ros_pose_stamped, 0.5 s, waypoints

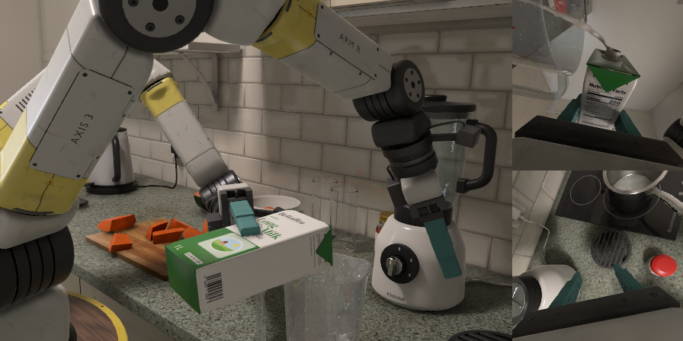R 572 -515 155, 33 -24 -91, -83 -53 -17, 70. L 301 -377 189, -57 -82 -4, -9 2 100, 59. Camera -112 -790 415, 70 69 -20, 70 -71 1
right_pose: {position: {x: 0.5715, y: -0.5149, z: 0.1552}, orientation: {x: 0.848, y: -0.486, z: 0.210, w: 0.023}}
right_gripper: {position: 0.0701}
left_pose: {position: {x: 0.3010, y: -0.3768, z: 0.1887}, orientation: {x: 0.677, y: -0.246, z: -0.178, w: 0.671}}
left_gripper: {position: 0.0589}

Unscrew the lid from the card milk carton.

right_pose: {position: {x: 0.5714, y: -0.5150, z: 0.1552}, orientation: {x: 0.848, y: -0.486, z: 0.210, w: 0.023}}
left_pose: {position: {x: 0.3008, y: -0.3765, z: 0.1907}, orientation: {x: 0.675, y: -0.237, z: -0.187, w: 0.673}}
left_gripper: {position: 0.0530}
